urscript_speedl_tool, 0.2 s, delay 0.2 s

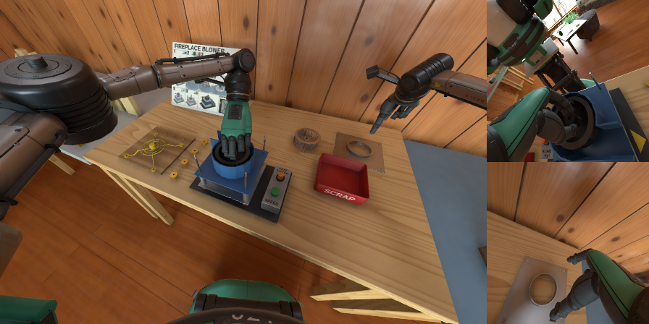R 470 343 475, 1 100 -1, 69 0 73, 96, tips 15 -12 123, 23 102 125, 6 107 125, -10 40 66, -21 39 60. L -36 338 340, 0 100 1, 10 -2 99, 21, tips 15 -28 124, 24 -63 126, 6 -64 126, -10 -40 66, -21 -39 60. Base. Head 4 41. Camera 480, -1 75 66, 100 1 0

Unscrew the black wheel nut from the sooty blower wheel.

speedl(in_tool([0.000, 0.000, 0.000, 0.00, 0.00, 0.00]), a=5) # right
rq_move(1) # right
set_thumb([0.000, 0.000, 0.000]) # right
set_index([0.000, 0.000, 0.000]) # right
set_middle([0.000, 0.000, 0.000]) # right
set_ring([0.000, 0.000, 0.000]) # right
set_little([0.000, 0.000, 0.000]) # right
speedl(in_tool([0.004, 0.006, 0.003, -0.01, -0.01, -1.86]), a=5) # left
rq_move(248) # left
set_thumb([0.009, -0.071, -0.028]) # left
set_index([-0.005, 0.037, -0.012]) # left
set_middle([-0.005, 0.037, -0.012]) # left
set_ring([0.000, 0.000, -0.015]) # left
set_little([0.003, -0.002, -0.010]) # left
set_base([0.000, 0.000, 0.00])
set_head([0.00, 0.00])
